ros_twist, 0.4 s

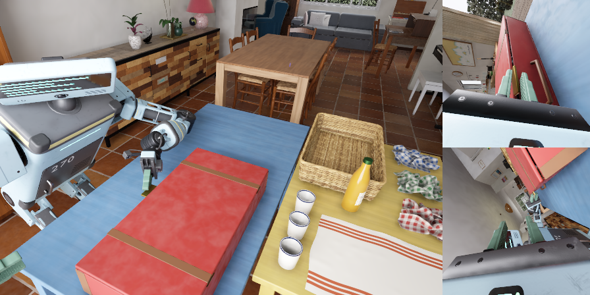R 442 -400 205, 22 98 0, -38 9 -92, 40. L 455 -3 111, 48 -83 -30, -15 26 -95, 19. Base. Camera 967 -540 740, -35 77 -54, 90 44 4

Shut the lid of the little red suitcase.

right_twist: {linear: {x: 0.000, y: 0.000, z: 0.000}, angular: {x: 0.00, y: 0.00, z: 0.00}}
right_gripper: {position: 0.040}
left_twist: {linear: {x: 0.000, y: 0.000, z: -0.010}, angular: {x: 0.00, y: 0.00, z: 0.00}}
left_gripper: {position: 0.018}
cmd_vel: {linear: {x: 0.000, y: 0.000}, angular: {z: 0.000}}
